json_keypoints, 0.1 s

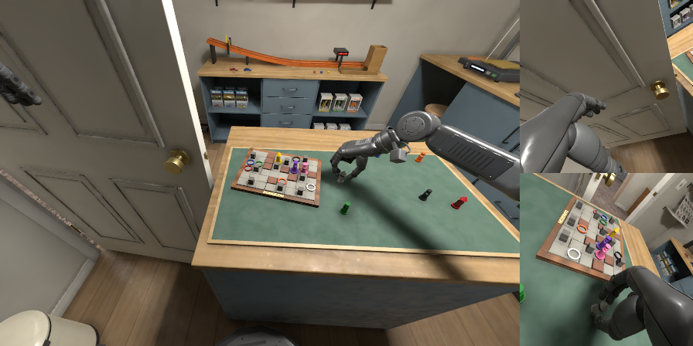R 515 -338 904, 0 0 -100, 65 76 0, 22, tips 15 28 124, 23 65 125, 6 65 125, -10 40 66, -22 39 60. L 427 323 1190, 0 0 -100, -100 0 0, 96, tips 15 12 123, 21 -106 124, 4 -106 125, -13 -107 122, -28 -104 102. Base. Camera 121 -12 1331, 71 -10 -70, -13 -99 1
{"right": {"points": [515.6, -338.8, 1024.0, 501.8, -354.2, 903.9, 529.1, -322.5, 904.0], "thumb": [15.3, 27.9, 124.2], "index": [23.4, 64.7, 125.2], "middle": [6.3, 64.7, 125.1], "ring": [-9.8, 40.3, 66.0], "little": [-21.5, 39.1, 59.8]}, "left": {"points": [426.6, 322.7, 1310.3, 368.8, 322.6, 1190.1, 484.8, 322.6, 1190.4], "thumb": [15.1, 12.0, 123.1], "index": [21.1, -105.6, 124.2], "middle": [4.0, -106.2, 125.3], "ring": [-12.6, -106.9, 121.5], "little": [-28.2, -104.4, 102.2]}, "base": [0.0, 0.0, 0.000]}

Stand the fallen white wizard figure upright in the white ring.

{"right": {"points": [515.3, -338.7, 1018.9, 504.2, -351.3, 898.9, 526.5, -325.4, 898.9], "thumb": [15.2, 32.2, 124.3], "index": [23.5, 59.8, 125.4], "middle": [6.3, 59.8, 125.3], "ring": [-10.3, 40.3, 66.3], "little": [-21.3, 39.1, 60.1]}, "left": {"points": [426.7, 322.9, 1310.3, 368.9, 322.7, 1190.2, 484.9, 322.7, 1190.4]}}
